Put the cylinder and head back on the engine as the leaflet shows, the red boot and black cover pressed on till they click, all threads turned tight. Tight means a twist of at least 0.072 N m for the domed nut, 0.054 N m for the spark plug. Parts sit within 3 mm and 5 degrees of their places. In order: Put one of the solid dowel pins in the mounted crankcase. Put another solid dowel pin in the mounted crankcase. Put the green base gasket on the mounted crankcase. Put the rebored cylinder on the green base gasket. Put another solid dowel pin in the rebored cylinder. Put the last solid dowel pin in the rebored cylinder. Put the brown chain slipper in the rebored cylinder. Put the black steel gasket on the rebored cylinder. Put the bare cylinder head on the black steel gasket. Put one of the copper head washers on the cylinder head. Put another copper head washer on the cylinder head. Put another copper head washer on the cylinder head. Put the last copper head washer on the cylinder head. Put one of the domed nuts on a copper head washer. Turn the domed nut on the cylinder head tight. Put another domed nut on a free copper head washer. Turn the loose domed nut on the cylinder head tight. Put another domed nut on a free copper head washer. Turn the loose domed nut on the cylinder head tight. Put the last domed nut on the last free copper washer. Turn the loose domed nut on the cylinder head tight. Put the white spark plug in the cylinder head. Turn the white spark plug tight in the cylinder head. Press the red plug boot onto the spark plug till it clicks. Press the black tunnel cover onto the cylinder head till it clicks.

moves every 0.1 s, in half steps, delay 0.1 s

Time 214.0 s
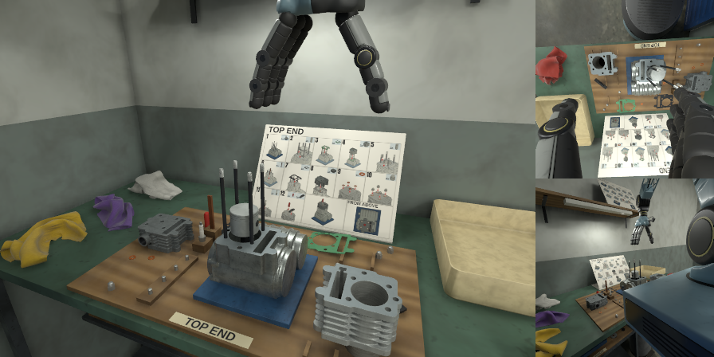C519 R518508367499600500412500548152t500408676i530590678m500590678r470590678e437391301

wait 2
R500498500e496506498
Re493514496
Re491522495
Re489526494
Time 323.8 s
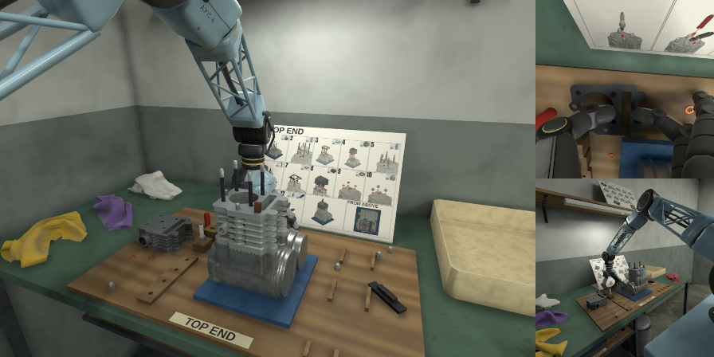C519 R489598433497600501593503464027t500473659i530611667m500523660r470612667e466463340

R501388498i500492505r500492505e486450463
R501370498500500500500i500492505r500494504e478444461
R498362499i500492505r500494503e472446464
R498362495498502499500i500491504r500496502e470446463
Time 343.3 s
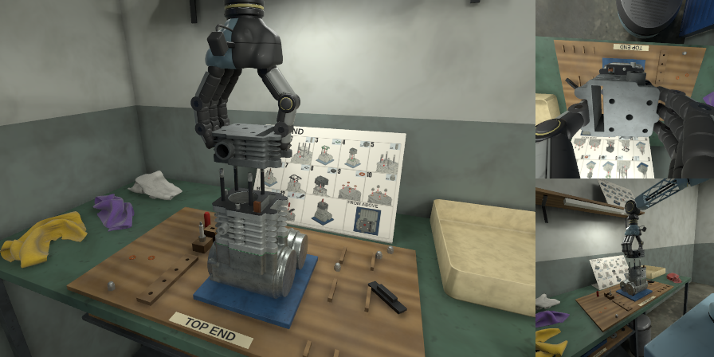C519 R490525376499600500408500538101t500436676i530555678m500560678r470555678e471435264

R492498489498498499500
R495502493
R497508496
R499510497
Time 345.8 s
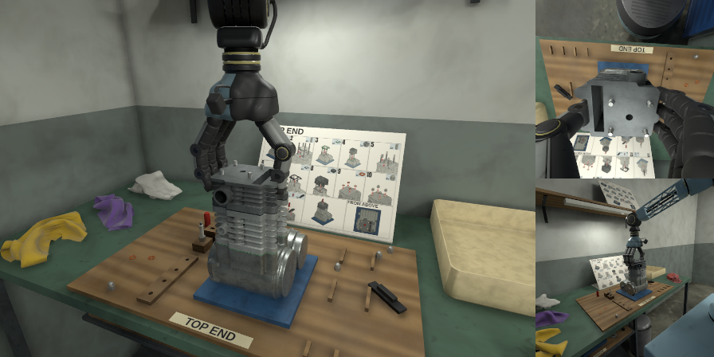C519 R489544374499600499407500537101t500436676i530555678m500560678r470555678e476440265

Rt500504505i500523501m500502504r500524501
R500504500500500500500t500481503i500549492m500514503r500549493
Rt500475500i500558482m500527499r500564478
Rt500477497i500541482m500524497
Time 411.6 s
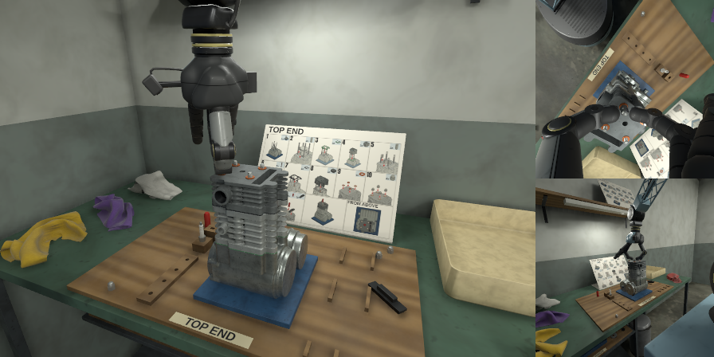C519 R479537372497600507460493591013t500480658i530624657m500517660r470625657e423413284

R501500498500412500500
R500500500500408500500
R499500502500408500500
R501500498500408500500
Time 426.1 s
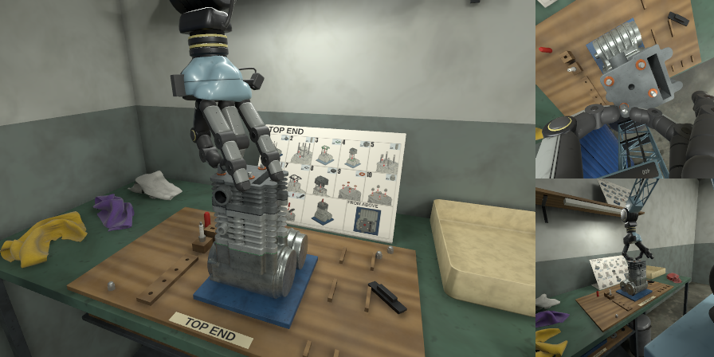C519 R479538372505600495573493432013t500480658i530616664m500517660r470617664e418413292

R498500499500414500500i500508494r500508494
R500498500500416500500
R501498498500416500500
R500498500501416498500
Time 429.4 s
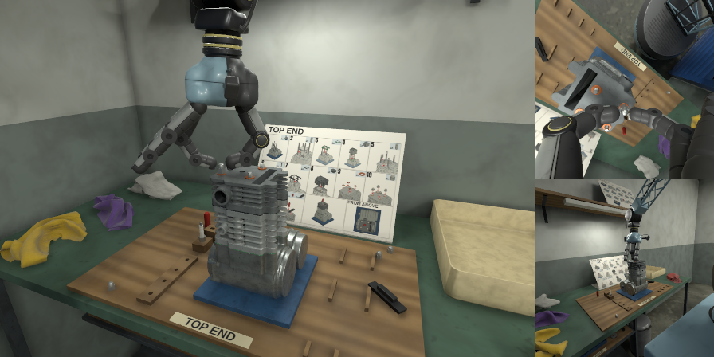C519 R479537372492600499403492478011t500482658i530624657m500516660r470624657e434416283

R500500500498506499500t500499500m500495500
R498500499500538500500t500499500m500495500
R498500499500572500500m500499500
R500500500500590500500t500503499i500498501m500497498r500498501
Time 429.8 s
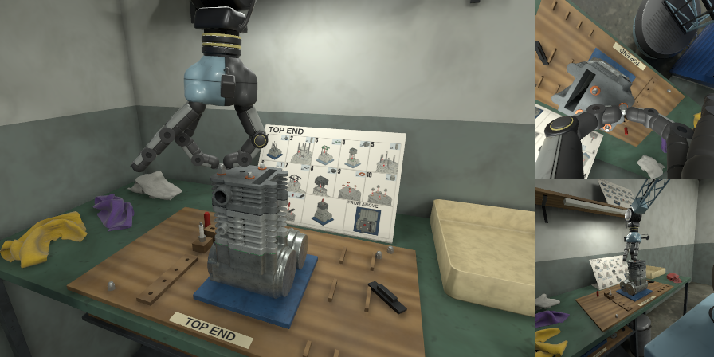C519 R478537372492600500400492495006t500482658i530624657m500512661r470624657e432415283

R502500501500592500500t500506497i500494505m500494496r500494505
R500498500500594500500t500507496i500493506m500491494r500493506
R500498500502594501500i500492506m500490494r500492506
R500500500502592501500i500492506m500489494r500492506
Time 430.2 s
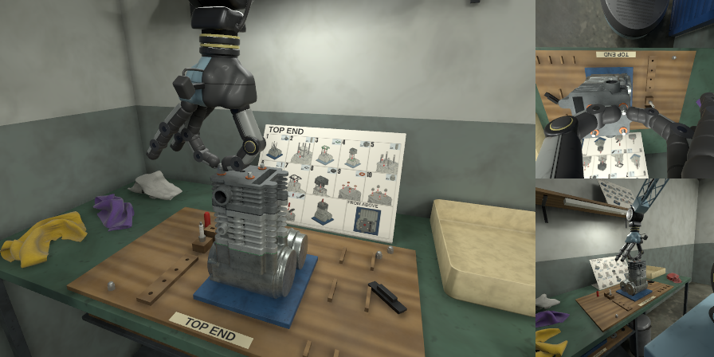C519 R479538372494600504419492558007t500482658i530619662m500513661r470619662e426414284

R501498498500588500500i500492506r500492506
R501498498500586500500t500507497i500492505r500492505
R499500497500586500500i500492505r500492505e481496497
R499500497500584500500i500492505r500492505
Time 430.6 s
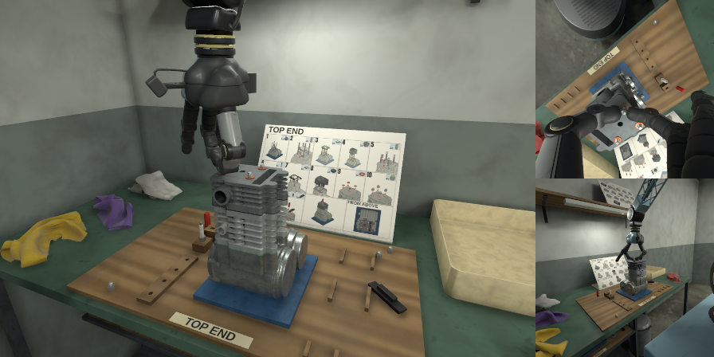C519 R479537372498600508468492595007t500483658i530608669m500513661r470608669e422413284

R498500499500582500500i500492505r500492505
R498500499500580500500i500492504r500492504
R498500499500580500500
R499500497500580500500
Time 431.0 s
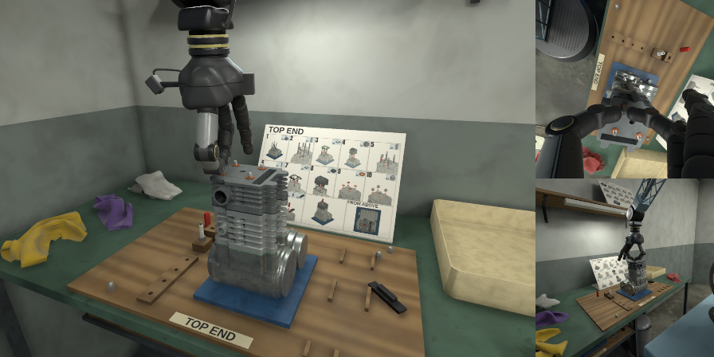C519 R479538372502600507526492596007t500483659i530599675m500513661r470599675e419412285

R499500497500582500500i500497501r500497501
R499500497500582500500
R499500497502580501500
R499500497502580501500
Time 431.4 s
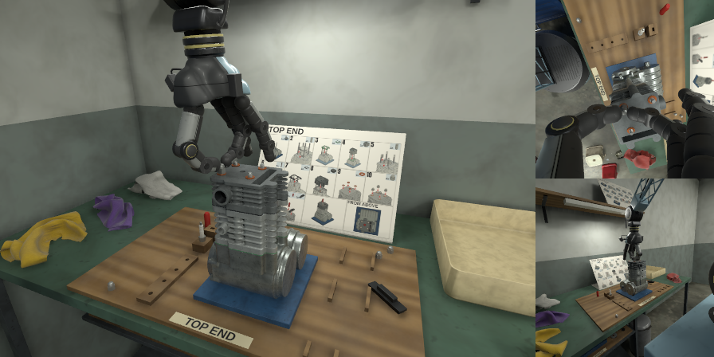C519 R479538372506600505575492566007t500483659i530595676m500513661r470595676e417412286

R499500497500580500500
R498500499500582500500
R496500498500582500500
R496500498499582502500
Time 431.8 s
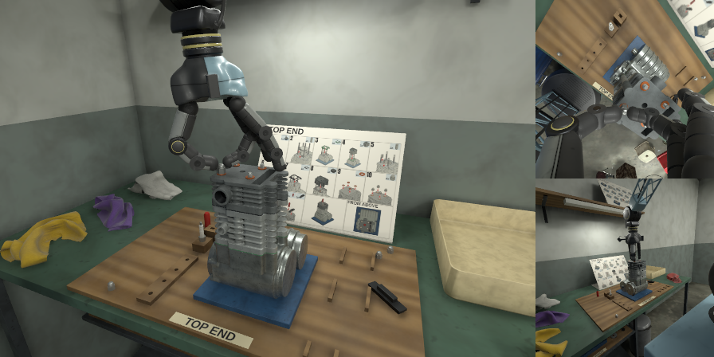C519 R479537372508600502599492514007t500484659i530595676m500514661r470595676e416412288

R498502499499584502500
R498502499500584500500
R498502499500584500500t500505497m500487492e509502509
R498502499500586500500
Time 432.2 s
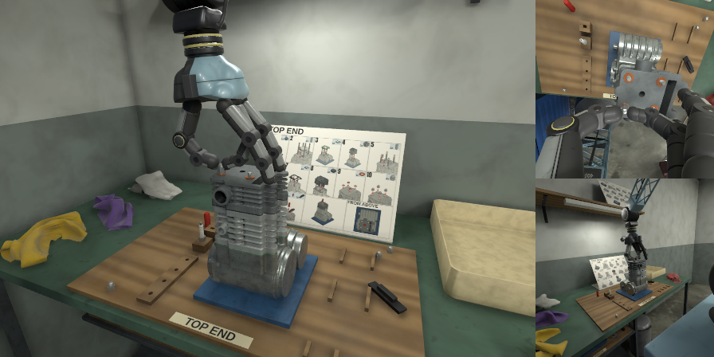C519 R479538372507600497590492456005t500484658i530595676m500513661r470595676e417413291

R499500502500588500500
R499500502500590500500
R499500502500592500500
R499500502500592500500
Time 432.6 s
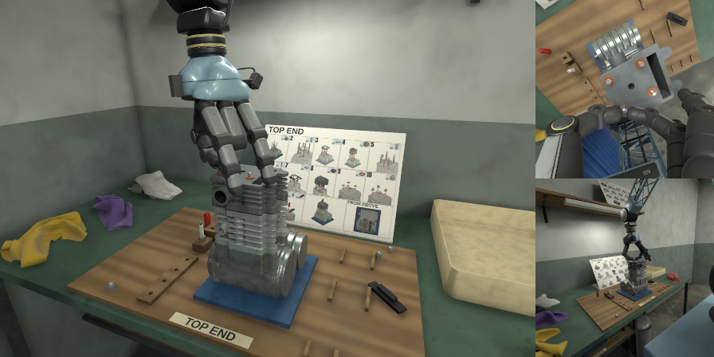C519 R479538372504600493547492412005t500484658i530595676m500512661r470595676e418414294

R500500500502592501500
R500502500502592501500
R500502500500592500500t500505497m500489493
R500502500499568502500t500502499m500495498
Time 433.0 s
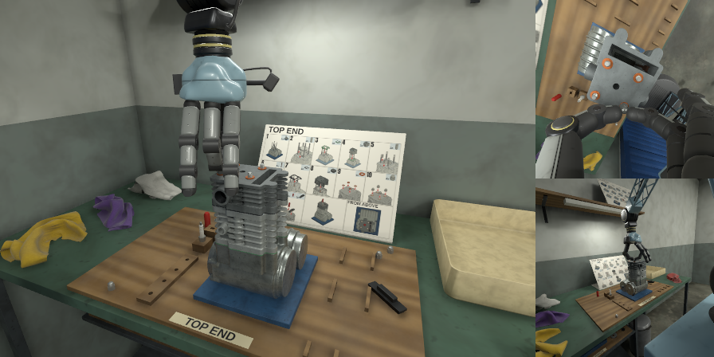C519 R479538372499600493483493402005t500484658i530595676m500512661r470595676e418414296

R500500500499536502500t500501500m500501500
R500500500500506500500t500499500
R500502500500490500500m500501500
R499500497500466500500t500498500m500502500
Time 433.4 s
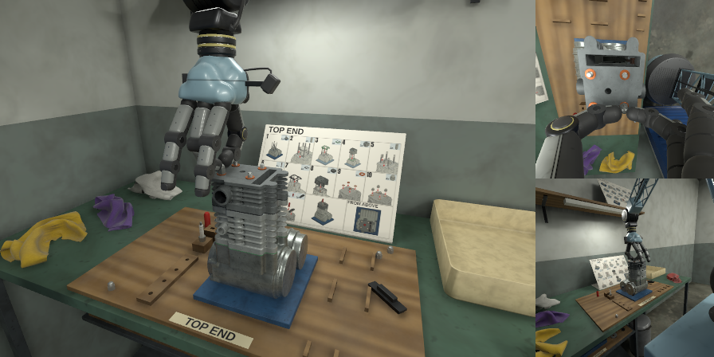C519 R479538372497600493462492408006t500483658i530595676m500513661r470595676e418414296

R501500498500438500500t500497500m500503500
R500500500498418499500t500496500m500504500
R499500502498412499500t500498500i500512494r500512494e504498489
R500500500500412500500t500500499i500520489m500502499r500520489
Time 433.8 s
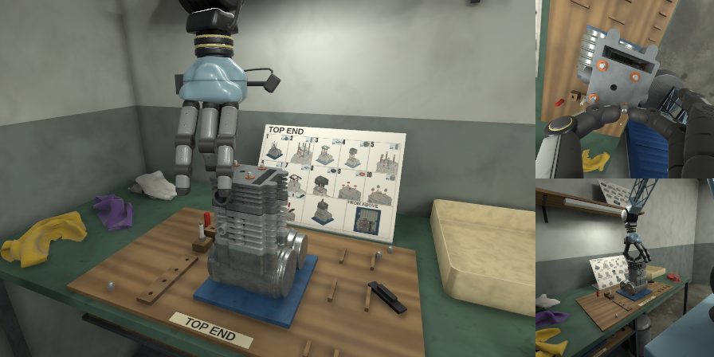C519 R479538372500600492506492401013t500480658i530595676m500516661r470595676e418414295

R501500498500414500500i500520488r500520488
R500498500500414500500i500516489m500500499r500516489
R499500502500412500500i500511491r500511491
R500500500500412500500i500507494r500507494
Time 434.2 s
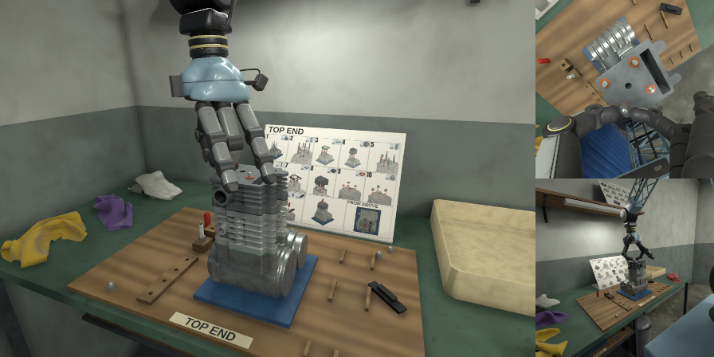C519 R479538372505600493563492422014t500480658i530619662m500517660r470619662e418413293

R499500497500414500500i500504496r500504496
R500500500501416498500
R500500500501416498500i500502499r500502499
R500500500500416500500
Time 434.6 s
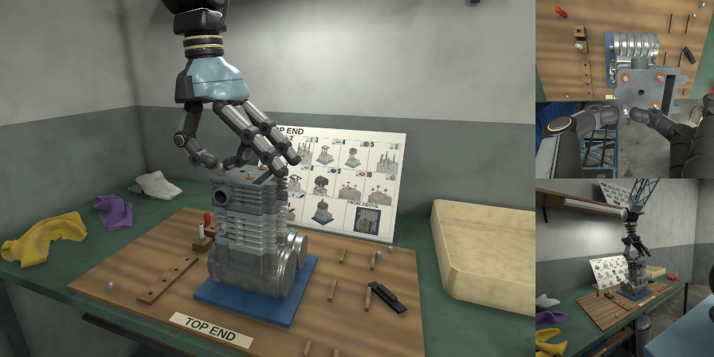C519 R479538372508600498596492473013t500480658i530624658m500517660r470624657e417412290

R500500500500418500500
R500500500500418500500
R501498498500420500500
R498500499500420500500
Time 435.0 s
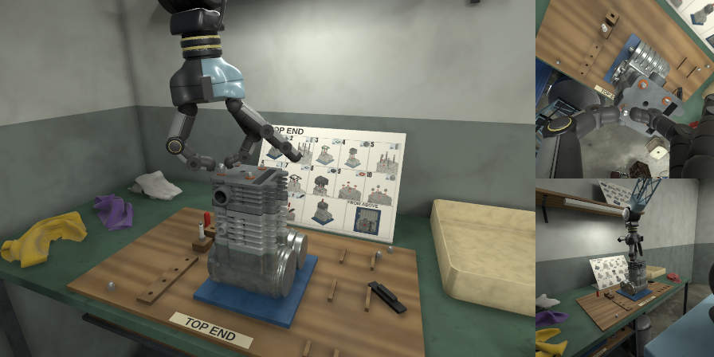C519 R479538372508600503595492531013t500480658i530625657m500517660r470625657e416412287

R500500500500422500500
R500500500498422499500
R501500498498422499500e513502489
R501500498500424500500
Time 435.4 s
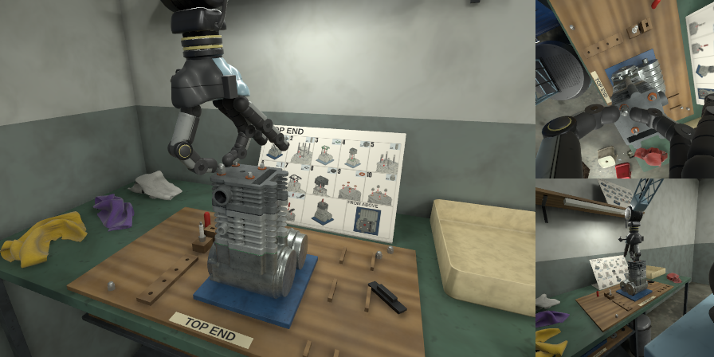C519 R479538372506600506564492577013t500480658i530625657m500517660r470625657e417412286

R501500498500450500500
R499500502500478500500
hold
hold
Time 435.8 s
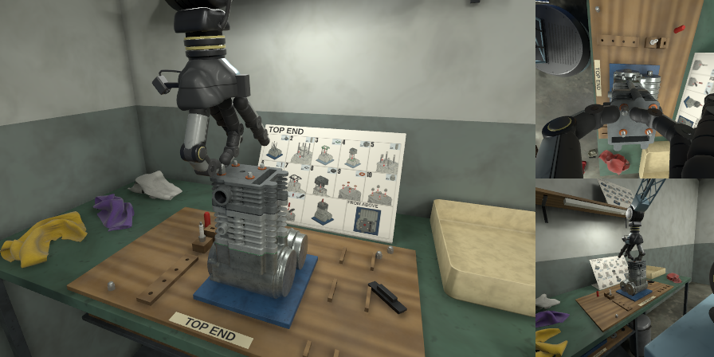C519 R479538372504600507538492592013t500480658i530625657m500517660r470625657e419412285

R504500497501488503500
R504500497501478503500t500501500m500498500
R504500497502482501500t500505500m500495500
hold
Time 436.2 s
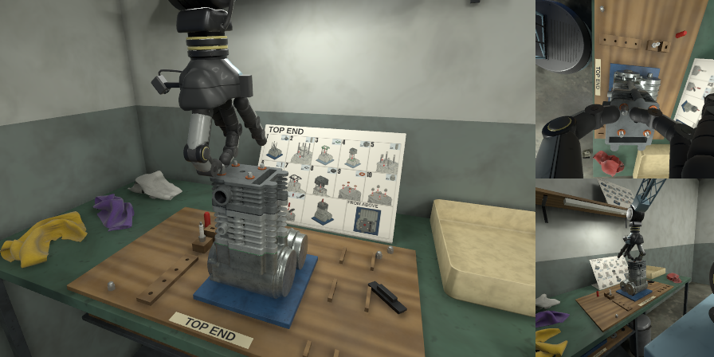C519 R479538372502600508529492595012t500481657i530625657m500516660r470625657e419412284

Rm500495500
Rt500504500m500501500
Rt500499500m500499499
Rt500505496i500496503m500488493r500497503
Rt500511492i500493506m500478486r500493506
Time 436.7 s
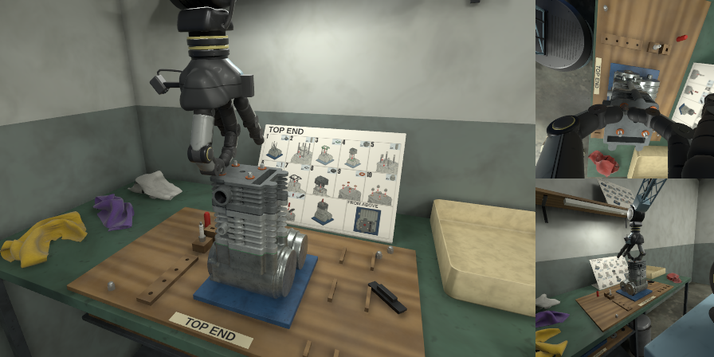C519 R479538372502600508528492596006t500485658i530625657m500514660r470625657e419412284

Rt500516489i500493506m500471480r500493506
R500500500i500492506r500492506
R500500500500504500500t500517489i500492506r500492506
R500500500500524500500i500492506r500492506
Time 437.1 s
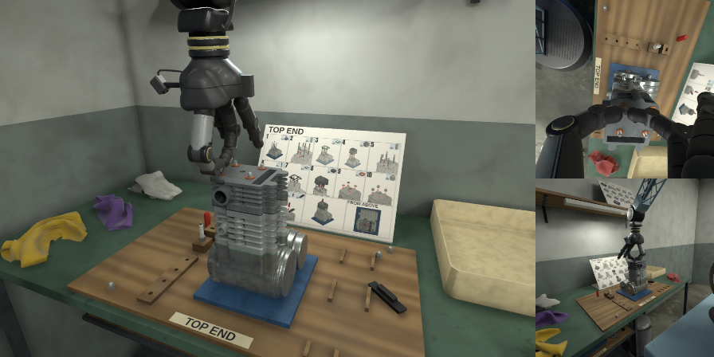C519 R479538372502600508528492596005t500485658i530615664m500513660r470616664e419412284

R500502500500544500500i500492505r500492505
R500502500500556500500i500492505r500492505
R500502500499560502500i500492505r500493504
R500502500499562502500i500492504r500492504
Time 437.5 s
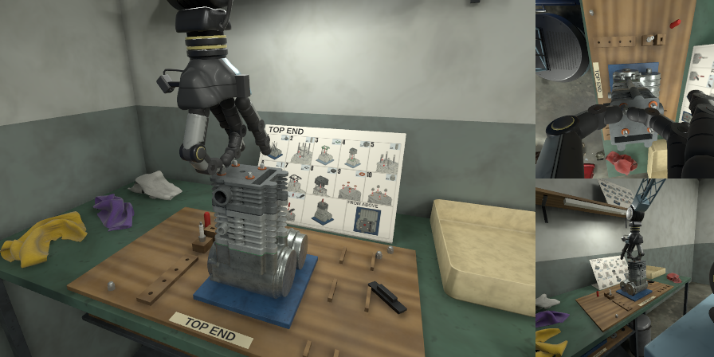C519 R479538372504600507556492583005t500485658i530606671m500513660r470606671e418412285

R500502500500562500500
R500502500500560500500i500496502r500494503
R500502500500560500500i500495502r500494503
R500502500500560500500
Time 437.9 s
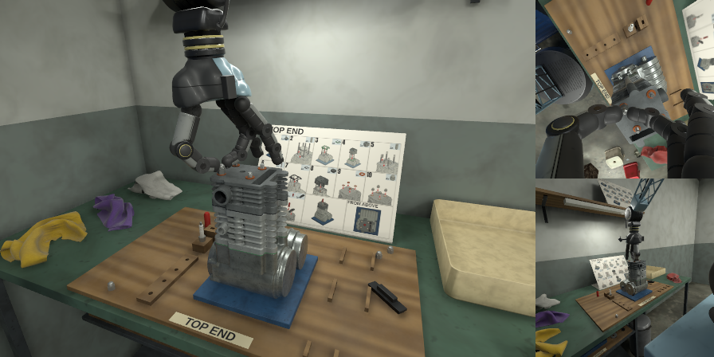C519 R479538372506600504585493552005t500485658i530599675m500513660r470599674e417412287

R500502500500562500500
R500502500500562500500
R502502501500562500500
R502502501500562500500
